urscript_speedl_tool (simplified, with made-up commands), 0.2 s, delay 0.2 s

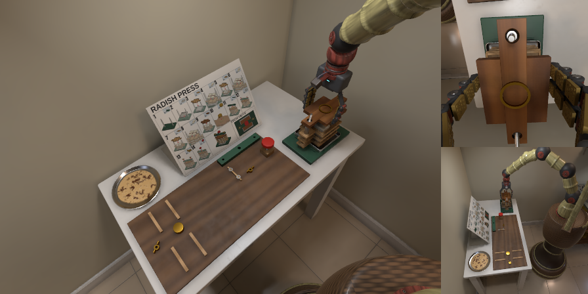R 311 630 641, -1 100 0, -61 -1 80, 101. Camera 801, -6 78 62, 100 8 0

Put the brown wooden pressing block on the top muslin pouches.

speedl(in_tool([-0.001, 0.003, 0.054, 0.00, 0.00, 0.00]), a=5)
rq_move(85)
